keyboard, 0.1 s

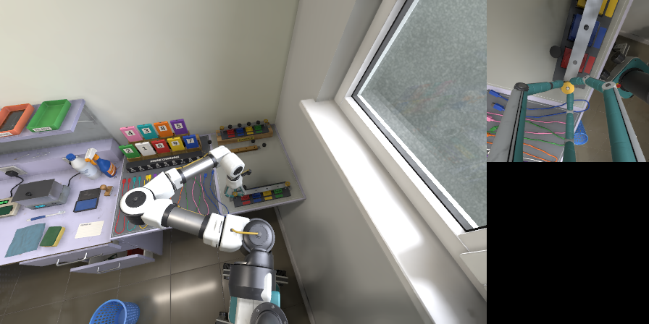R -42 932 411, 0 100 0, -3 0 -100, 20, tips 0 -16 199, 16 2 199, -11 12 199. Base. Head -84 56. Camera 997, 0 83 55, 100 0 0

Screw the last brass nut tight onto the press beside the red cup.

> x20 thumb -1 -12 5 index 22 -2 9 middle -10 19 9
